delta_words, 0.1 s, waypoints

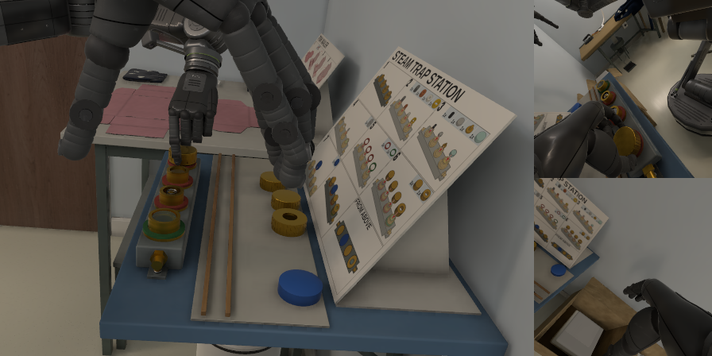R -37 103 262, 0 100 0, 99 0 12, 96, tips 15 -12 123, 21 106 124, 4 106 125, -13 107 122, -28 104 102. L -114 324 799, 0 100 0, 7 0 100, 30, tips 14 -16 125, 15 -76 125, 7 -45 63, -10 -43 56, -22 -42 51. Base. Camera 386, 5 41 91, 99 -11 0

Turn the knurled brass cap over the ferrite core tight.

R right 0 tipaway 0 L away 1 ccw 30 open 6t501505500i500494500m500501503r500501502l500501501 B500500500
